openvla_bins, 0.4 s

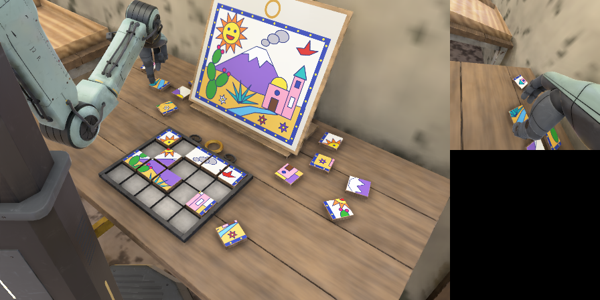R -234 -255 1181, 1 74 67, -4 -67 74, 59, tips 20 17 148, 31 95 150, 8 95 150, -13 48 80. Base. Camera 674, 0 -73 -68

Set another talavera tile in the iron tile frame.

117 105 153 127 58 65 130 128 128 128 128 128 128 128 128 128 128 128 128 128 128 128
